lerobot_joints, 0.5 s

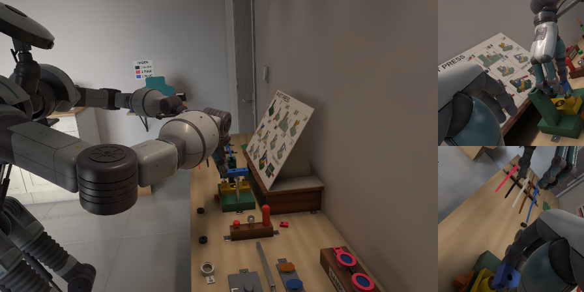R joints 99 39 -81 100 90 -54 -37, 725 0 120, 22 1 -98, 1 100 1, 28, tips 22 34 153, 34 82 155, 10 83 154. L joints 67 73 -52 122 74 -24 2, 671 220 177, 36 -34 -87, -64 59 -49, 54, tips 22 -21 153, 34 -95 155, 9 -95 154. Torso joints 472. Base. Camera 627 -1089 580, 7 95 -31, 99 -10 -6
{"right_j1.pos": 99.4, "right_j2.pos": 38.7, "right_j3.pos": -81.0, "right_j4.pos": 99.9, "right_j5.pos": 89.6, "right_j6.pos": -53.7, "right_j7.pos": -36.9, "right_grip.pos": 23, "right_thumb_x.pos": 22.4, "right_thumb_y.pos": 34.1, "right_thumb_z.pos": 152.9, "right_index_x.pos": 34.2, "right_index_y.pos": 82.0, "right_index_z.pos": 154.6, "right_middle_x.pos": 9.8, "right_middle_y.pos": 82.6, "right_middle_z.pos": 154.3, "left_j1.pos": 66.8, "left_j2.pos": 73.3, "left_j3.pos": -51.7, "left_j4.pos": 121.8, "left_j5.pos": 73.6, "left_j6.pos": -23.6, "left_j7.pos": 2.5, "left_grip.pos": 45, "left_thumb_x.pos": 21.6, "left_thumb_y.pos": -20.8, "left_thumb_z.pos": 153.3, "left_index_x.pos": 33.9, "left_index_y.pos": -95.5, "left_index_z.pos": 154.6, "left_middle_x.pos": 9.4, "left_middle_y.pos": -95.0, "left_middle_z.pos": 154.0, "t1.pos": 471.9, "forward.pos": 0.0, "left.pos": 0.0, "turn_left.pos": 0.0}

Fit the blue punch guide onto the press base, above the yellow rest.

{"right_j1.pos": 98.6, "right_j2.pos": 38.9, "right_j3.pos": -81.1, "right_j4.pos": 100.2, "right_j5.pos": 88.3, "right_j6.pos": -52.6, "right_j7.pos": -36.3, "right_grip.pos": 11, "right_thumb_x.pos": 25.6, "right_thumb_y.pos": 65.3, "right_thumb_z.pos": 142.8, "right_index_x.pos": 31.8, "right_index_y.pos": 66.2, "right_index_z.pos": 149.7, "right_middle_x.pos": 8.5, "right_middle_y.pos": 66.9, "right_middle_z.pos": 148.3, "left_j1.pos": 66.8, "left_j2.pos": 73.3, "left_j3.pos": -51.7, "left_j4.pos": 121.8, "left_j5.pos": 73.6, "left_j6.pos": -23.5, "left_j7.pos": 2.4, "left_grip.pos": 45, "left_thumb_x.pos": 21.7, "left_thumb_y.pos": -20.8, "left_thumb_z.pos": 153.4, "left_index_x.pos": 33.8, "left_index_y.pos": -95.9, "left_index_z.pos": 154.6, "left_middle_x.pos": 9.4, "left_middle_y.pos": -95.0, "left_middle_z.pos": 153.9, "t1.pos": 471.9, "forward.pos": 0.0, "left.pos": 0.0, "turn_left.pos": 0.0}
